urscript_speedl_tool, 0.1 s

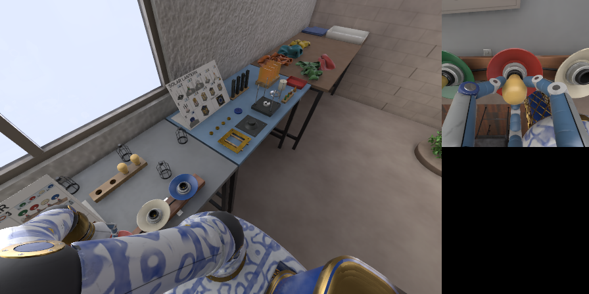R -367 657 131, -1 100 0, 94 0 35, 35, tips 0 -27 146, 21 11 146, -22 13 146. Base. Camera 1602, 0 76 65, 100 0 0

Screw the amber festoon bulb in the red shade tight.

speedl(in_tool([0.001, -0.005, 0.000, -0.03, 0.08, 2.02]), a=5)
rq_move(220)
set_thumb([0.000, 0.000, 0.000])
set_index([0.000, 0.000, 0.000])
set_middle([0.000, 0.000, 0.000])
set_base([0.000, 0.000, 0.00])
